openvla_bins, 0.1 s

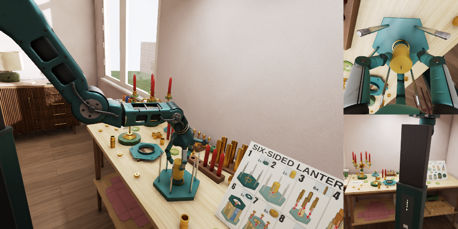R 32 201 746, -9 94 32, -76 14 -64, 44, tips 0 -29 152, 26 15 152, -26 15 152. Base. Camera 544, 9 -94 -33

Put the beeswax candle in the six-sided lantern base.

128 128 128 128 128 128 50 128 128 128 128 128 128 128 129 128 128 128 128
